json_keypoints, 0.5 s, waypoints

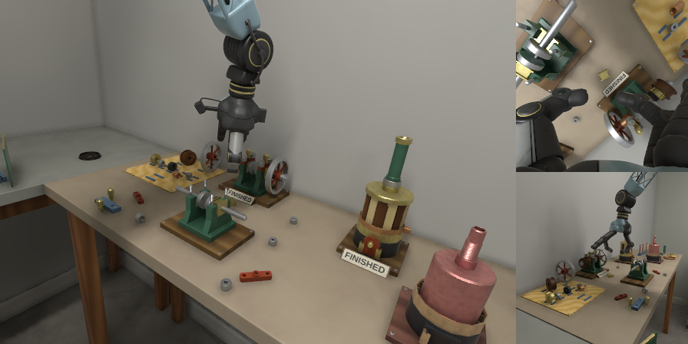R 701 -135 997, 9 14 -99, 86 49 15, 41, tips 0 -33 158, 30 124 157, 0 31 160, -30 124 157. Base. Camera 68 -464 1253, 87 35 -36, 40 -91 9
{"arm": {"points": [689.9, -150.9, 1115.6, 675.1, -149.7, 992.7, 727.1, -119.6, 1001.7], "thumb": [0.0, -33.3, 157.9], "index": [30.3, 124.5, 156.6], "middle": [0.0, 30.8, 159.9], "ring": [-30.3, 124.4, 157.1]}, "base": [0.0, 0.0, 0.000]}

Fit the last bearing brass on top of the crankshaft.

{"arm": {"points": [714.3, -147.6, 1039.6, 711.8, -151.4, 915.8, 743.8, -100.6, 928.8], "thumb": [0.0, -33.4, 158.0], "index": [30.3, 124.2, 156.9], "middle": [0.0, 31.4, 159.8], "ring": [-30.3, 123.8, 157.7]}, "base": [0.1, 0.0, 0.000]}
